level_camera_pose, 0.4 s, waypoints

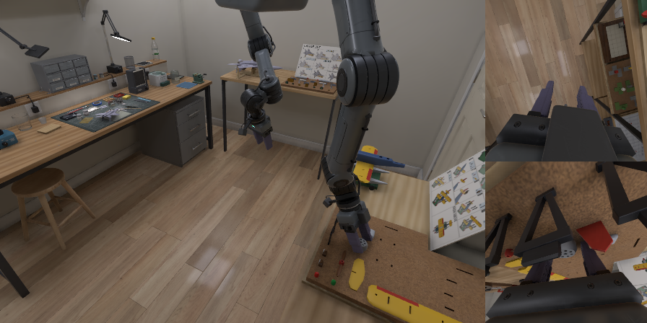R 379 667 569, 38 85 -37, 70 0 71, 56. L 96 543 972, 28 94 21, 60 0 -80, 48. Base. Camera 1534, 1 55 84, 100 -1 0
R595667392538585463570500571056 L524636493528594521560500420048 B500500500

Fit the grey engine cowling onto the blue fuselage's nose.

R595667392538585463570500571016
